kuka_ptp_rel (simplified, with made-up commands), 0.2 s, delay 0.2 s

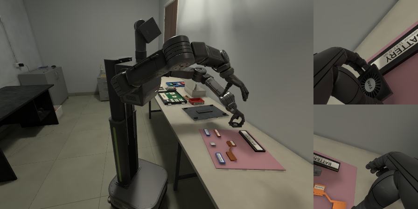R joints 121 12 -110 89 -96 69 -101, 568 23 318, 0 0 -100, 100 0 0, 81, tips 13 -10 103, 18 89 104, 3 90 105, -11 90 102, -24 88 86. L joints 84 33 -105 80 49 -66 90, 644 203 74, 0 0 -100, -89 -45 0, 55, tips 12 -3 105, 20 -71 105, 5 -70 105, -8 -36 47, -18 -35 43. Torso joints 722. Base. Camera 479 -751 572, -36 84 -41, 92 40 1

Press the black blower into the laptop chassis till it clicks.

R: PTP_REL {A1 -0.08, A2 -0.06, A3 -0.02, A4 -0.19, A5 0.02, A6 -0.03, A7 -0.12}
L: PTP_REL {A1 -0.06, A2 -0.09, A3 0.01, A4 -0.16, A5 0.03, A6 0.05, A7 -0.06}
L: GRIP(40.3)
SET_base({forward -43.5, left 44.2, turn_left 3.63})
